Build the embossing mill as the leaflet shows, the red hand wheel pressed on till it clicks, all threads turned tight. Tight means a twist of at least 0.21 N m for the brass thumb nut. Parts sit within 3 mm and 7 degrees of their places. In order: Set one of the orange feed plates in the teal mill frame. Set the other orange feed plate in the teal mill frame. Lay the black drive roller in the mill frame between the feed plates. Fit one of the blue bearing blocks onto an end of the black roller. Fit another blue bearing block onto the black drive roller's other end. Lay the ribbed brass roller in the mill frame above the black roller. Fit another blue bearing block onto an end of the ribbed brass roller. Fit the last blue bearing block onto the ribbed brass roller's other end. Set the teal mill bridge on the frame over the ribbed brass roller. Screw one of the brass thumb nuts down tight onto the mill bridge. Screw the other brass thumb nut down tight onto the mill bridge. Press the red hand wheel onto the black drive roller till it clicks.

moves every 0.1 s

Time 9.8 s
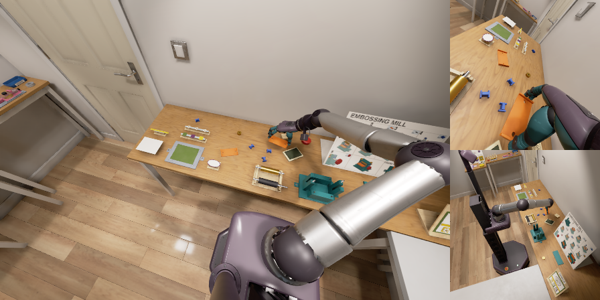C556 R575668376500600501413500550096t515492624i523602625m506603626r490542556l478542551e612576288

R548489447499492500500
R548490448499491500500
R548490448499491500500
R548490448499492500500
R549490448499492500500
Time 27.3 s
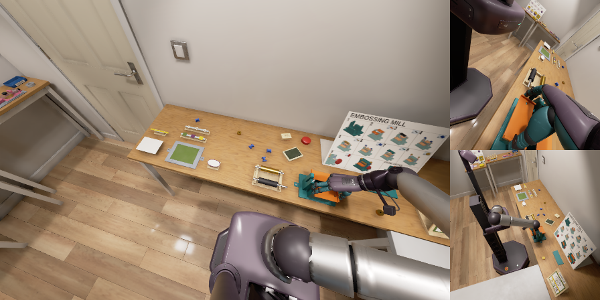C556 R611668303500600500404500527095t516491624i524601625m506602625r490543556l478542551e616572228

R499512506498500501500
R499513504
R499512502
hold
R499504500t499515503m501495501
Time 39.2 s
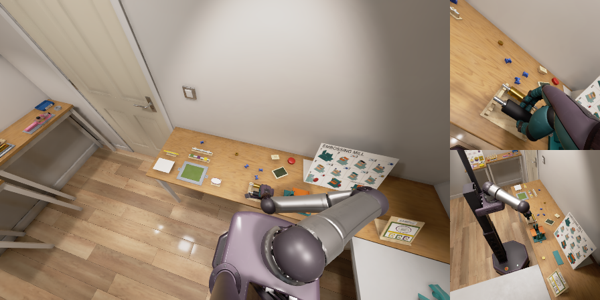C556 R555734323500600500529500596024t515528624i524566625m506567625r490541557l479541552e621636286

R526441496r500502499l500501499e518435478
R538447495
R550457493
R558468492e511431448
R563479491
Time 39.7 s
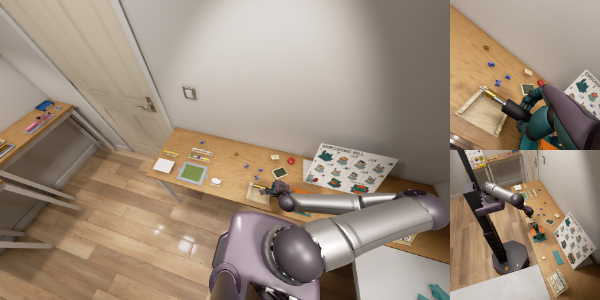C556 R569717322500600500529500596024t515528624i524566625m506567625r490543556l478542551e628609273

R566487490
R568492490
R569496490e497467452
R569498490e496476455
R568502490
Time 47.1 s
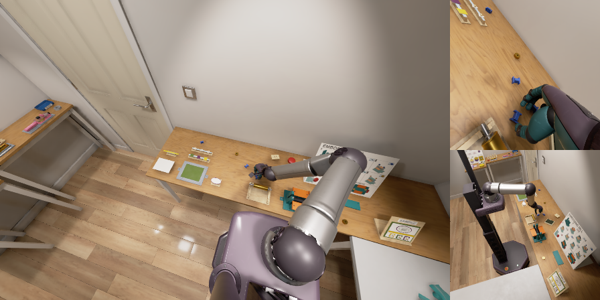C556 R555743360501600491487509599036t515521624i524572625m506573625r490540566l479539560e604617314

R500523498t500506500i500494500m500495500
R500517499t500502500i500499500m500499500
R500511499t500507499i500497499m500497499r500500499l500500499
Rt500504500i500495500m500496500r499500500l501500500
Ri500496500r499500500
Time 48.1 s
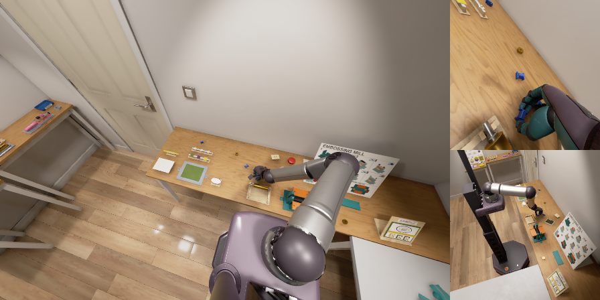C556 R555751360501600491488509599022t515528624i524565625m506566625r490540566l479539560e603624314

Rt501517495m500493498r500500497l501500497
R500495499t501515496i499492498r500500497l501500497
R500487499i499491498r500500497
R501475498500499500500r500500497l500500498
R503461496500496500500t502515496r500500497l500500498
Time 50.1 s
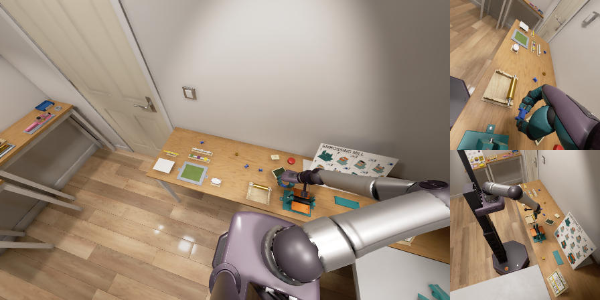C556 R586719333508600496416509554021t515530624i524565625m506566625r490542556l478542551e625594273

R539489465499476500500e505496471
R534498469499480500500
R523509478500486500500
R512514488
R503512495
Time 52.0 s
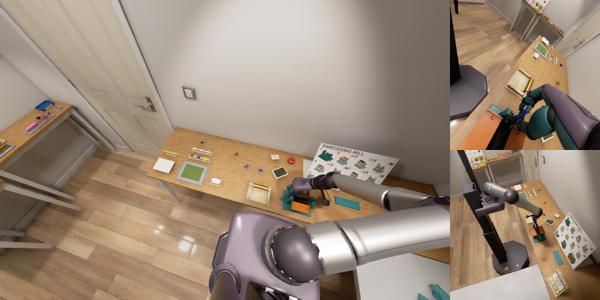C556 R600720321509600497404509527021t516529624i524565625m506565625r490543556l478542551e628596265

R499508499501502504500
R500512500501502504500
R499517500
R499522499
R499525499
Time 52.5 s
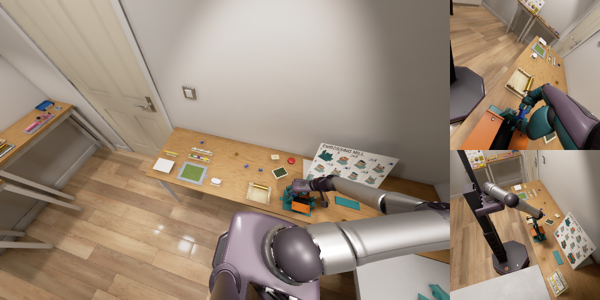C556 R600725321504600498405504530021t516529624i524565625m506565625r490543556l478542551e629603264

R499526499
R499524499
R499521499t501515495m500494497
R499514499
hold
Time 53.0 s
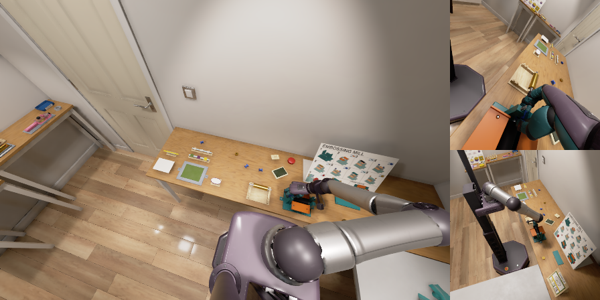C556 R600734321504600498405504530021t516529624i524565625m506565624r490543556l478542551e630611265

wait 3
Rt500507498i499496499m500497499
Rt501500500i500499500m500499500
Rt500498500i500502500m500502500
Rt500496500i500504500m500504500
Ri500504500m500504500
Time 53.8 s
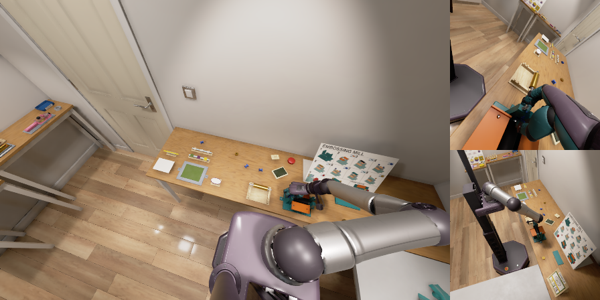C556 R600735321504600498405504530026t516527624i524567626m506567625r490543556l478542551e630611265

Ri500503500m500502500r500499501l500499501
Ri500502500r500499502l500500503
Rr500498506l500499504
Rt500499501m500501501r500499504l501498506
Rr500497504
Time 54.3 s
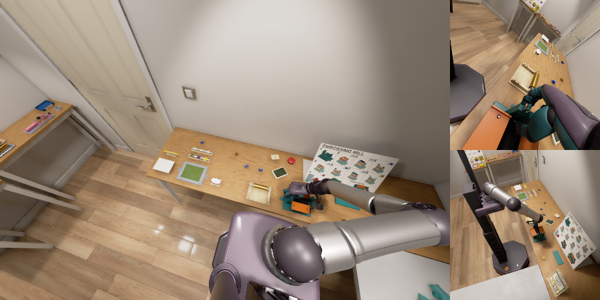C556 R600735321504600498405504530031t515524624i524570626m506570625r490541561l478540556e630611265

R499495500t500499500r500498503l501500502
R499488500r500499503l500500502
R499475500
R499462499
R496455503500506501500t500498500i500502500m500502500r500501501l501499501
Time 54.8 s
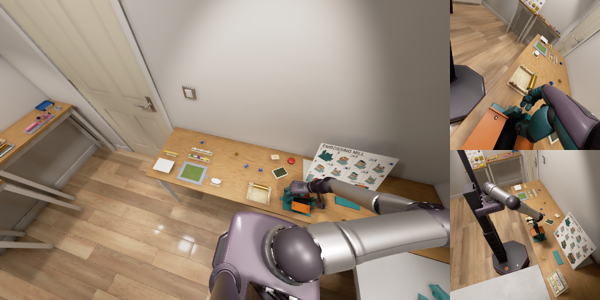C556 R600729321504600498405504530032t515523624i524571626m506570626r490539564l478540559e629606264

R492457510500516501500r500501501
R486468518500527501500r500501501
R481483526500535500500
R479495529501539500500
R479504529501540500500
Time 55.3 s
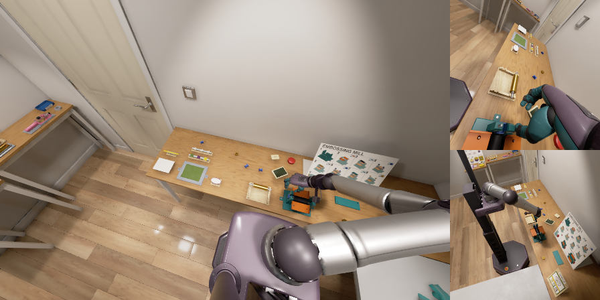C556 R595718328503600497420504560036t515522624i524572626m506572626r490540566l479539560e628596263

R480508527501541500500
R481510525501541500500
R482510524501541500500
R483510523501541500500
R484510523501541500500
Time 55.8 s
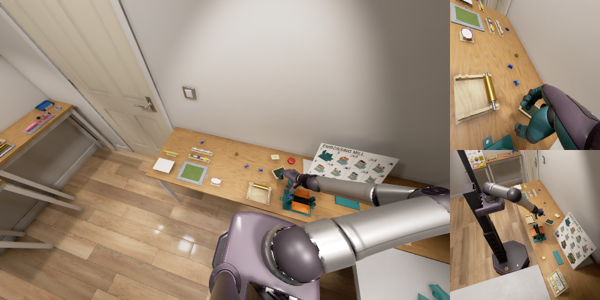C556 R588721339501600497464503593036t515522624i524572626m506572626r490540566l479539560e626597272

R483510522501541500500e495521529
R483510521501541499500
R483510521501541499500
R484510521500541499500
R484510521500541499500e487535536
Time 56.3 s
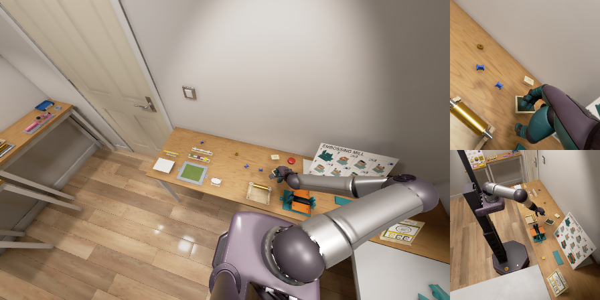C556 R581726348499600498519502598036t515522624i524572626m506572626r490540566l479539560e624606285

R484510521500541499500e485539535
R483510521501541499500e482541535
R483511522501541499500e478542536
R482510523500541499500e473543537
R482511523500541499500e470542536
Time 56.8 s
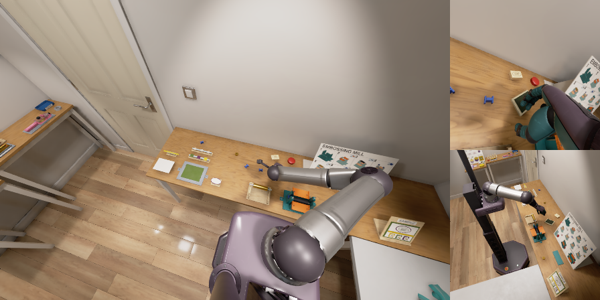C556 R576730356498600499565502576036t515522624i524572626m506572626r490540566l479539560e616622298

R482512524500541499500e466542535
R482513524500540499500e462541534
R481514525500540499500e458541533
R480516525500540499500e455539531
R480519525500539499500e452538529
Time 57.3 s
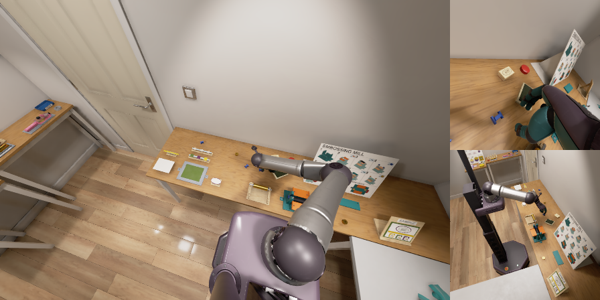C556 R568735367499600500597501525036t515522624i524572626m506572626r490540566l479539560e602638311

R483520521500534499500e454534524
R488520515500527499500
R493516508500518499500
R497510503500510500500
R499504501
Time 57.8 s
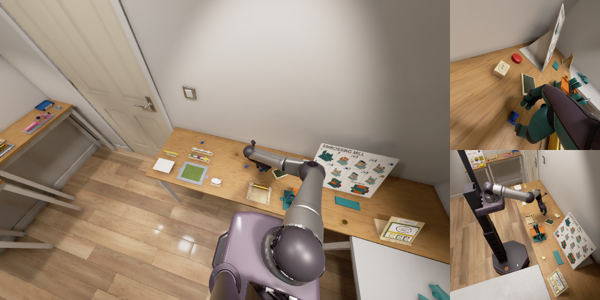C556 R564742373500600500600500491036t515522624i524572626m506572626r490540566l479539560e589648317

hold
hold
hold
R501507500500501500500
R502515501
R501522501500502500500
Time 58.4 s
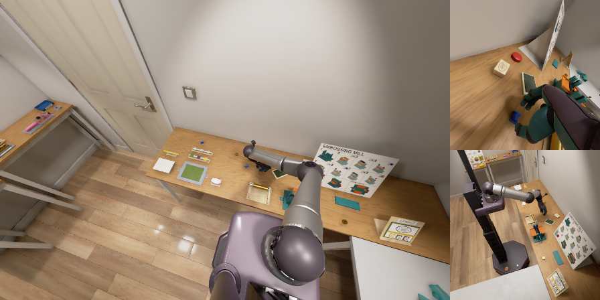C556 R564744374500600500599500488036t515522624i524572626m506572626r490540566l479539560e587649318

R501523500t500506500i500493500m500493500
R501517499t500502500i500498500m500498500e490507503
R501510499501500500500t500508499i499496499m500496499r500500499l500500498e494502503
R500505499t500504500i500494499m500494499r500500501l500500499
Ri500495500m500495500r500500501
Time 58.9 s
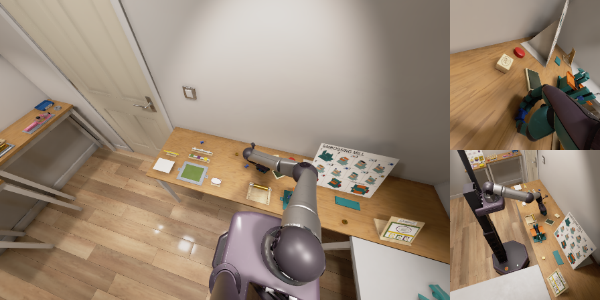C556 R564751374500600500599500487024t515528624i523567625m506567625r490540565l479539559e584652319

Rt500497500i500499500m500501500l500500501
Rt500506498m500499499r500500499l500501500
Rt501513497i499498499m500496498r500500497l501501498
Rt501516496i499493498m500492497
Rr500500497l501500497
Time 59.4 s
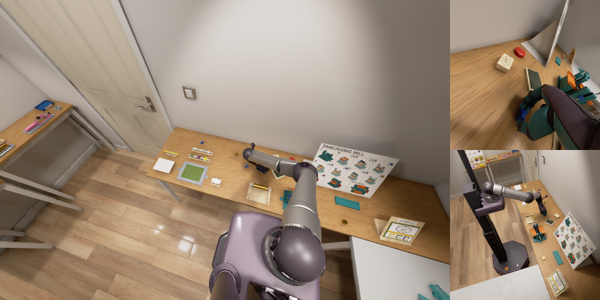C556 R564751374500600500599500487021t515530623i523566625m506566625r490540564l479540558e584652319

Ri499491497m499491497r500500497
Ri499491498r500500497l500500498
Rt501514496i499492498r500500497l500500498
R501499498r500500497l500500498
hold
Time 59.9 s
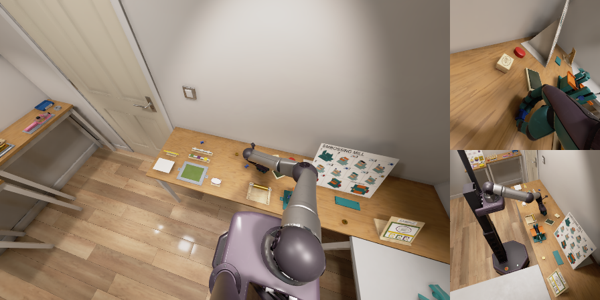C556 R564751374500600500599500487020t515530624i523565625m506565625r490540560l479540554e584652319

Rr500501498l500501498
R501499499
hold
Rr500501499l500501499
hold
R501495499
R501487499r499501499
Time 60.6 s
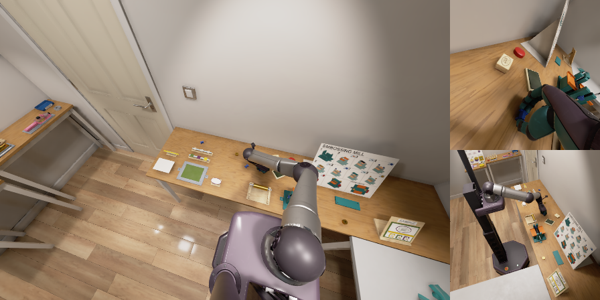C556 R564751374500600500599500487020t515530624i523565625m506565625r490541557l478542552e584652318

R502474497
R504461495
R513454487500501500500
R526454475500502500500e542473481
R538461463e550476470
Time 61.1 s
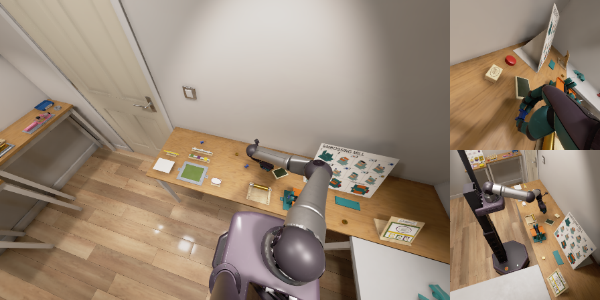C556 R569736370500600500599500486020t515530624i523565625m506565625r490542556l478542551e593643316

R547468455499503500500
R550475451499503500500
R552478450499504500500
R552480449500504500500e545478450
R552480449500504500500t500514496r500501499l500500499e541479447
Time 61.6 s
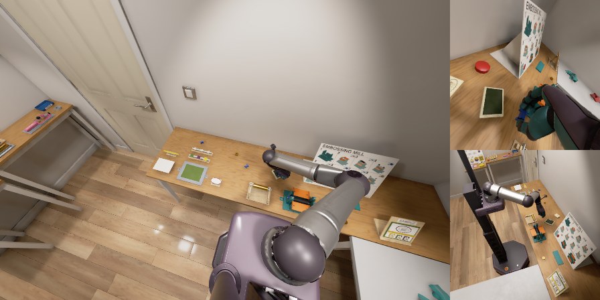C556 R588726351500600500598500481020t515530624i523565625m506565625r490542556l478542551e613634300

R552481448500504500500
R552481449499504500500
R552481448499504500500
R552481449499504500500e525471440
R552481449500504500500e521472437
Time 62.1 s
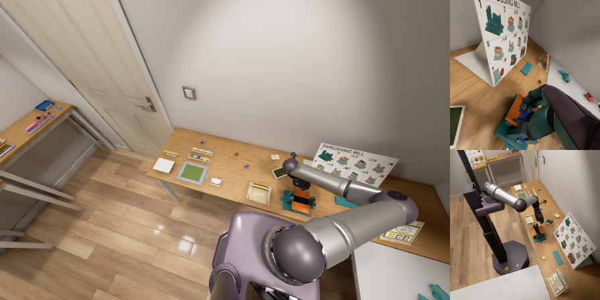C556 R609719332500600500597500476020t515529624i523565625m506565625r490543556l478542550e626623278

R552482449500504500500e517471436
R551486450e512471438
R548492451499503500500e507477444
R539502460
R525512474
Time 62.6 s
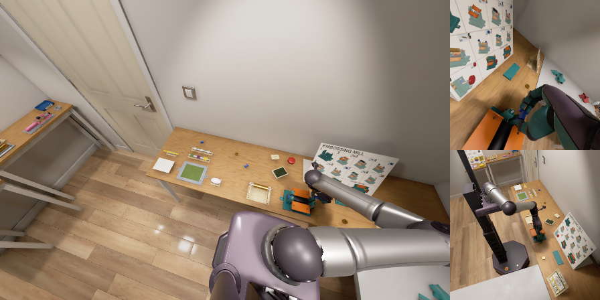C556 R627715315499600500596501473020t515529624i523565625m506565625r490543556l478542550e631613255

R512515487
R504512495
hold
hold
hold
hold
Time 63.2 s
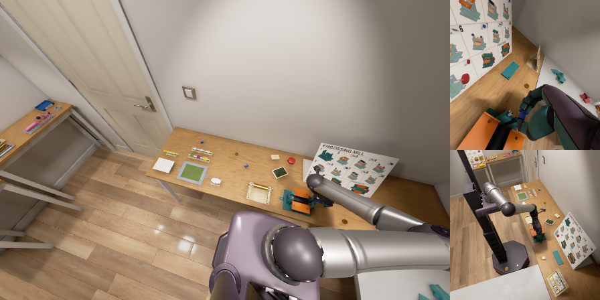C556 R630719312499600499596500472020t515529624i523565625m506565625r490543556l478542550e631614253

hold
hold
R498499500
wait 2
R498502500501500499500
R498505501502499498500
R498510501503499498500
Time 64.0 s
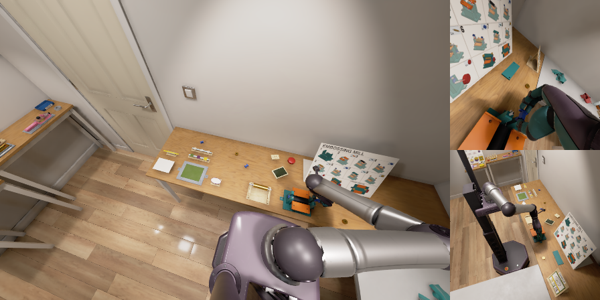C556 R630720312500600500596500472020t515529624i523565625m506565625r490543556l478542550e631615253

R498515501502499498500
R499519501e499518504
R498523500
R498525500
R499526499
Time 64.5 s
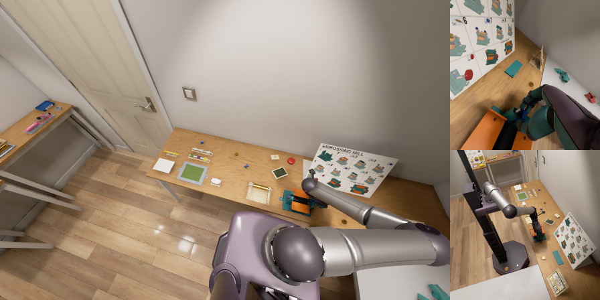C556 R629728313502600502596499473020t515530624i523565625m506565625r490543556l478542550e631622255

R499523499
R499520499
R499513499
hold
hold
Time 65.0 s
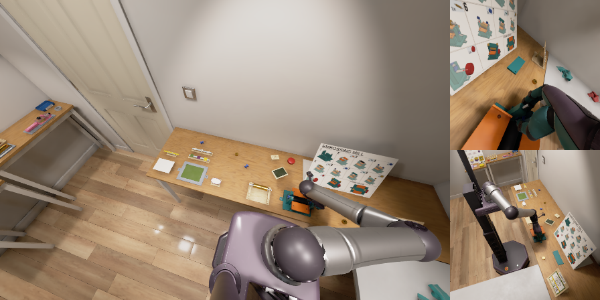C556 R629736313502600502596499473020t515530624i523565625m506565625r490543556l478542550e630627257

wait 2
Rt500507498i500496499m500496499
Rt500499500i500499500m500499500
Rt500498500i500502500m500502500
Rt500497500i500504500m500504500
hold
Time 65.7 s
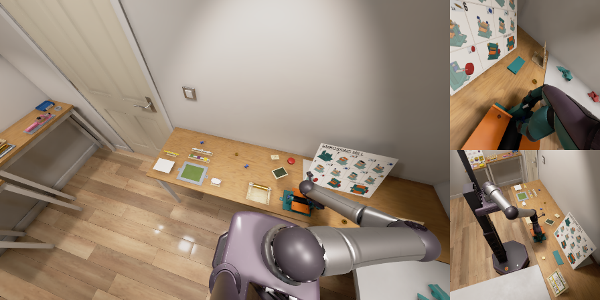C556 R629736313502600502596499473025t515527624i523567625m506567625r490543556l478542550e630627257

Rt500498500r500500501l500500501
Rt500498500i500501500m500501500r500498504l501499504
Rm500501500r500499504l501497504
Ri500501500r500498506l500499504
Rl500500502
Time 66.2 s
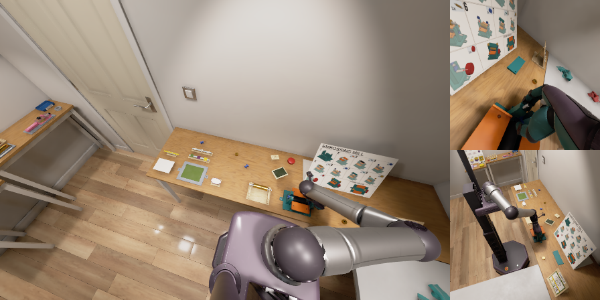C556 R629736313502600502596499473030t515524624i523570625m506570625r490541560l478539555e630627257

R499495500r500500504l501500502
R499488500t500499500r500500502l501500502
R499476500r500500502e502487493
R499464499r500500502l500500502
R493456501501497500500t501495501i500504500m501505500
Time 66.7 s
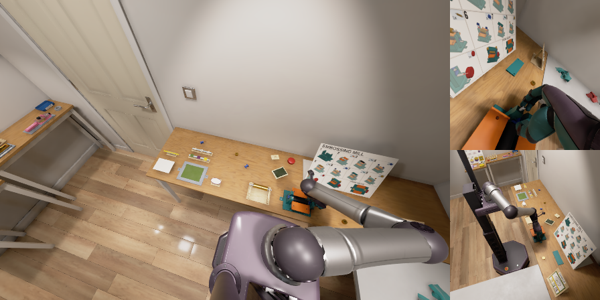C556 R629730313502600502596499473032t514524624i523570625m506570625r490540565l478540558e631623255

R483452505500491500500r500500501
R467461512500483500500l501500501e500472505
R451477518500475500500t500499500m500501500e499486515
R440493522500469500500e498497526
R435503524499465500500e497504534
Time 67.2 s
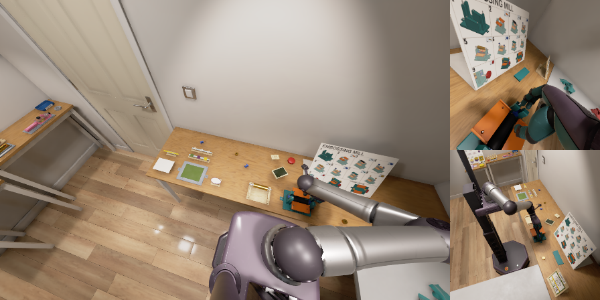C556 R619716317501600503600499492040t515519625i523574625m507575625r490540566l479539559e631614258

R435508525499462500500e495507538
R436510524499461500500e493507540
R437512523500460501500e492507539
R438511523500460501500e490506539
R439511523500461501500e489507540
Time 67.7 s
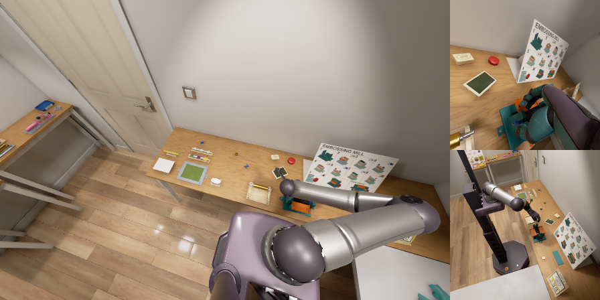C556 R592720328500600502588499547040t515519625i523574625m506575625r490540566l479539559e628616273

R438511523500461500500
R437513523500461500500e483509542
R437518523500461500500e479513544
R441525521500464500500e479517541
R449534518500468500500e478523537
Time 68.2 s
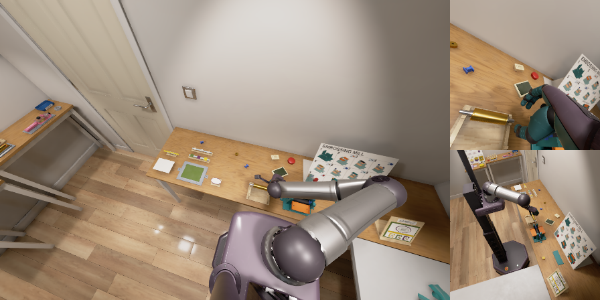C556 R568727337500600501552500585040t515519625i523574625m506575625r490540566l479539559e621620290

R462537513500474500500e481526527
R476535508500481500500e487524516
R488526503500488500500
hold
hold
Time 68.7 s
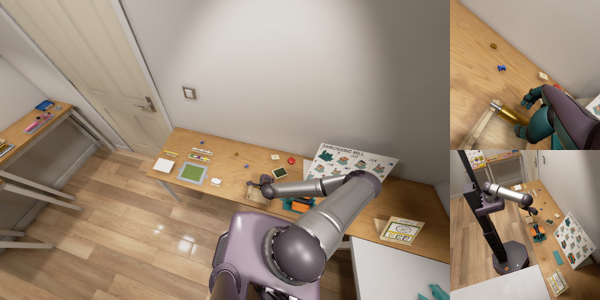C556 R558739341500600500529500596040t515519625i523574625m506575625r490540566l479539559e616628298

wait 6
R500500499
hold
hold
R501508499
R501516500
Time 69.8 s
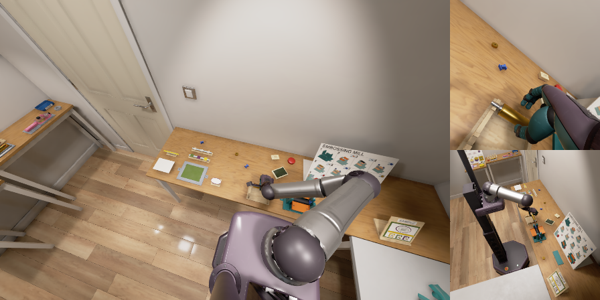C556 R558741341500600500528500596040t515519625i523574625m506575625r490540566l479539559e616629298

R501522500
R501523500t500507500i500495500m500494500
R500518499t500512500i500489500m500488500
R500511499i500489500m500489500
R500505499t500507498i500497499m500497499r500500499e500506498
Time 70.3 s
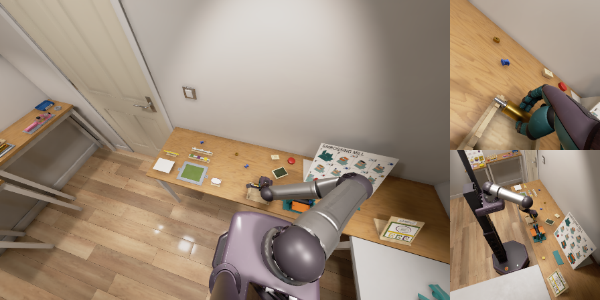C556 R558747341500600500528500596026t515526625i524566626m507566626r490540566l479540559e615634298

Rt502519494i499495498m499494497r500500497l500500498e501503498
Rt503530488i498489496m499489494
Rt503530489i498487496m499488495r500500497l501500497
Rt503530489i499486496m500486495r500500497
Rr500500497l501500498
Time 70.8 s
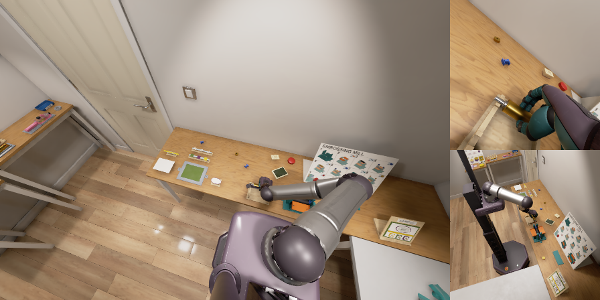C556 R558748341500600500528500596023t515528624i523566625m507566625r490540562l479540556e615635298

Rr500500497l500500498
Rr500500497l500500498
R500498499
R500491499r500501497l500501498
R501478499
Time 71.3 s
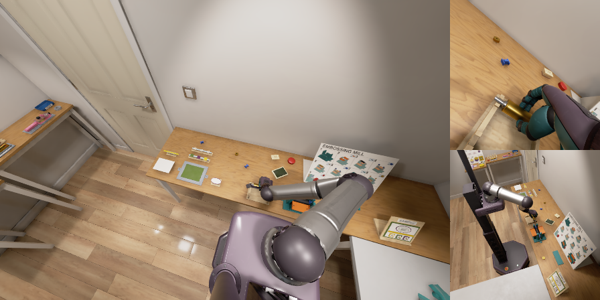C556 R558747341500600500528500596023t515529624i524567625m507567625r490541558l479540553e615634298

R501461499e508468498
R508448496m498486494r500501499l500501499e512455492
R518441491e517443483
R533444485e521437469
R546453479t504529489r499501499e523437456
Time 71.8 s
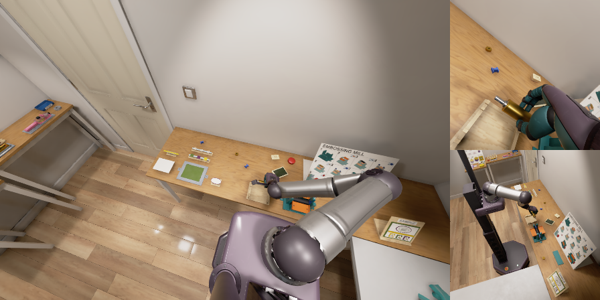C556 R565728338500600500528500596023t515529624i524567625m506567625r490542556l478542552e620618293

R556464475e522444445
R561475472e519452440
R564481471e515457437
R565484470e510461437
R566485470e505466437
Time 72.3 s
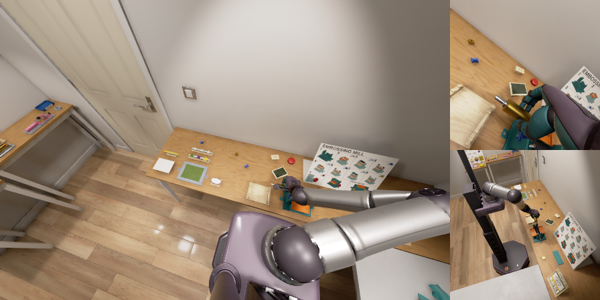C556 R589719328500600500528500596023t516529624i524567625m505566625r490542556l478542551e627599271

R566486470e502468437
R565490471
R562497472
R549506476t502529488i498485495m500486494r500501500l500500499
R531514484
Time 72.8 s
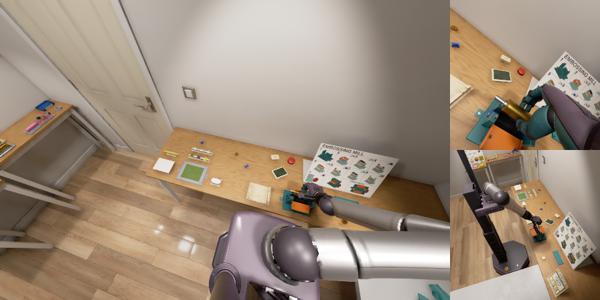C556 R612717318500600500528500596023t516529624i524567625m506567625r490543556l478542551e627591249

R514516492
hold
R501505499
hold
R499499499500500500500
hold
